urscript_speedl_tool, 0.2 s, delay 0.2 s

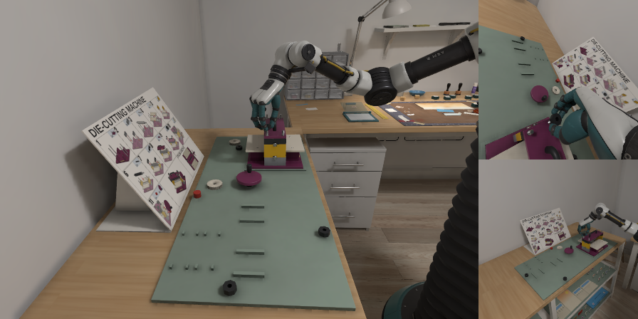R 74 296 841, 0 100 -1, -80 -1 -60, 16, tips 15 29 124, 24 60 125, 5 60 125, -10 43 56, -22 42 51. Base. Camera 455, -2 44 90, 100 4 0

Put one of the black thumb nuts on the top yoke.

speedl(in_tool([-0.003, 0.000, 0.013, 0.00, 0.00, 0.00]), a=5)
rq_move(252)
set_thumb([0.000, 0.000, 0.000])
set_index([0.000, 0.000, 0.000])
set_middle([0.000, 0.000, 0.000])
set_ring([0.000, 0.000, 0.000])
set_little([0.000, 0.000, 0.000])
set_base([0.000, 0.000, 0.00])
